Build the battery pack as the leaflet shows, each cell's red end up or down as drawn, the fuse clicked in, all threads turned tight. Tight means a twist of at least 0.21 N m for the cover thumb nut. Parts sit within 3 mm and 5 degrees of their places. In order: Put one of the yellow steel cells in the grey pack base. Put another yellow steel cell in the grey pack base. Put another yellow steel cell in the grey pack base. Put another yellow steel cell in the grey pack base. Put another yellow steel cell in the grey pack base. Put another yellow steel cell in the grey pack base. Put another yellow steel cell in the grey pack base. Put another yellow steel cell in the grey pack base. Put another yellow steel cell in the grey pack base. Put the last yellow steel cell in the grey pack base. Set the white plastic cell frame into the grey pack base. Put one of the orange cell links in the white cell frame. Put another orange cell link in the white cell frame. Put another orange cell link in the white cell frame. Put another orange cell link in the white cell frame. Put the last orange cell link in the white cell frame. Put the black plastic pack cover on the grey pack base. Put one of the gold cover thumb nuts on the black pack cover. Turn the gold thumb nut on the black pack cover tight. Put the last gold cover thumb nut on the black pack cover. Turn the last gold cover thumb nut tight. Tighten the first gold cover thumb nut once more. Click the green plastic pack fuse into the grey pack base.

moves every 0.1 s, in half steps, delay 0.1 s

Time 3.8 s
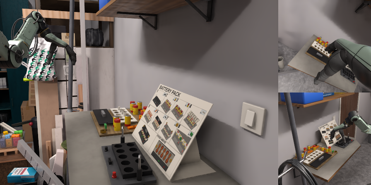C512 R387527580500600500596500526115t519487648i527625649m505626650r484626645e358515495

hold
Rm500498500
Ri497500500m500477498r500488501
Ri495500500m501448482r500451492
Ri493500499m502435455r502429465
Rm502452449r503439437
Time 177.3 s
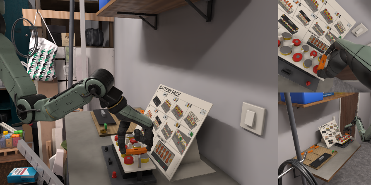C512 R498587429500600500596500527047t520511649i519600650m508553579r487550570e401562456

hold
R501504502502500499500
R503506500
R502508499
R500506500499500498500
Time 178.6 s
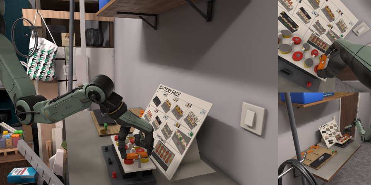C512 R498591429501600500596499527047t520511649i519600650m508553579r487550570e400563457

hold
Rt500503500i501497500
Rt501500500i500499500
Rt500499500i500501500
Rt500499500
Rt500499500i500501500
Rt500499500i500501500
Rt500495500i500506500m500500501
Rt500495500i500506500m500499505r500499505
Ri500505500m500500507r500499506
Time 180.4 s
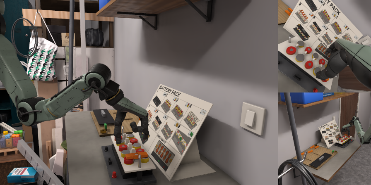C512 R493584447502600497592499540057t520504649i519608650m508553589r487548580e398566463

R472502605497476500500
R474502606497474500500
R478502606497474500500
R481502606498474497500
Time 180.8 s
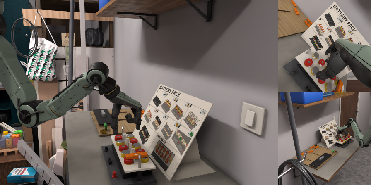C512 R488584470505600494582499557057t520504649i519608650m508553589r487548580e393571472

R484502606498474497500
R485502605498476497500
R488502605499476498500
R492502607499474498500
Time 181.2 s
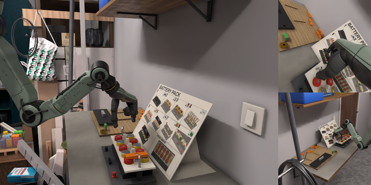C512 R484584493509599492570499571057t520504649i519608650m508553589r487548580e391574481

R496500606498474497500
R501500606498474497500
R505500605499474496500
R511500605499474496500
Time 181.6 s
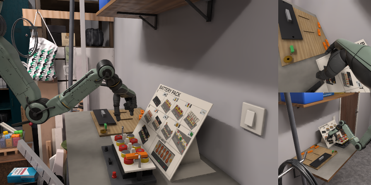C512 R484584517512599492555500584057t520504649i519608650m508553589r487548580e392573490

R515502605499476496500
R520500604499476496500
R526500602501476494500
R532500600501476494500
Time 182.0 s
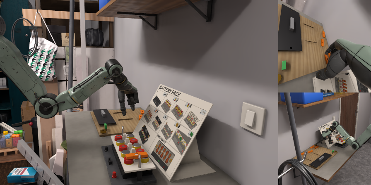C512 R488585540516598492538501592057t520504649i519608650m508553589r487548580e397570498

R533500598501476494500
R536500599499476493500
R536500599499476493500
R536504596501476494500
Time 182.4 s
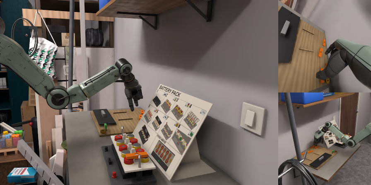C512 R496585562521598495520501598057t520504649i519608650m508553589r487548580e406562508

R534508593502476493500
R530524578502480493500
R522546558502486496500
R514558535503492498500
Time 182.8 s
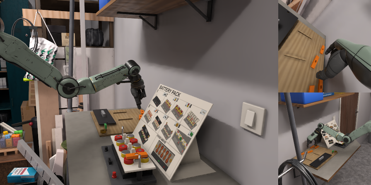C512 R503589581525597498504501600057t520504649i519608650m508553589r487548580e414552518

R507560512
R503544500
R500520497
R502504499
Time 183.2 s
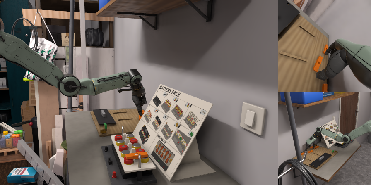C512 R504600584525597500502500600057t520504649i519608650m508553589r487548580e415550520

hold
hold
hold
R500514500499500498500
R500526500
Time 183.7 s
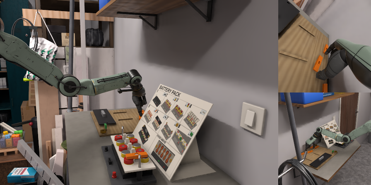C512 R504600584526597500502500600057t520504649i519608650m508553589r487548580e415550520

R500530500
R500524500
R500516500
R500510500
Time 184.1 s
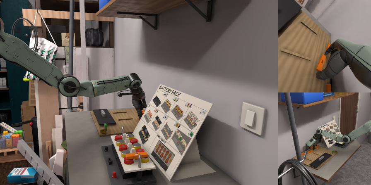C512 R504606584526596499502500600057t520504649i519608650m508553589r487548580e415550520

hold
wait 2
Rt500502500
Rt500505500i500497500
Rt500505500
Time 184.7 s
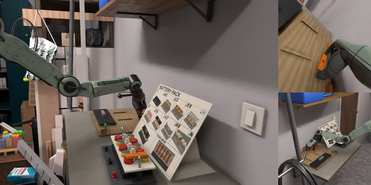C512 R504607584526596499502500600057t520504649i519608650m508553589r487548580e415550520

Rt500505500i500497500
Rt500505500i500497500
Ri500497500
Ri500497500
Ri500496500
Rt500508500i501493500m500500499r500500499
Rt501518499i502484499m500500496r500500496
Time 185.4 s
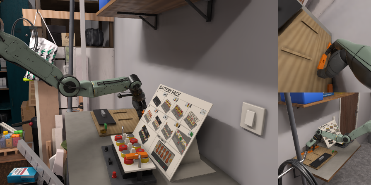C512 R504607584526596499502500600047t520511649i519602650m508553589r487548580e415550520

R499496498t501523498i502480499
R499472496t501518498i501483499m500500496r500500496
R496444488500502500500t501516498i501484499m500500496r500500497
R491432469500508500500t501512499i501487499m500500496r500500497
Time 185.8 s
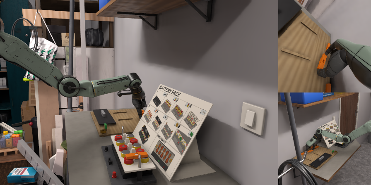C512 R504603583527596499502500600044t520514649i519601650m508553585r487548575e414551519

R487436447500514500500t500508500i501491500m500500496r500500497
R482450425500520500500t500507500i501493500m500500496r500501497
R478470406500524503500t500505500i500495500r500501497
R476482397500528503500i500496500r500501498
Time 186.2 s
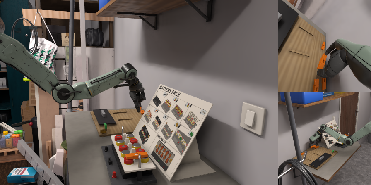C512 R501590570527596497514499599045t520513649i520602650m508553580r487549571e410557514

R478484396498528501500r500501500
R478486396498528501500i500495500m500500501
R479488395498528501500t500506500i500494500
R481488393498528501500t500507500
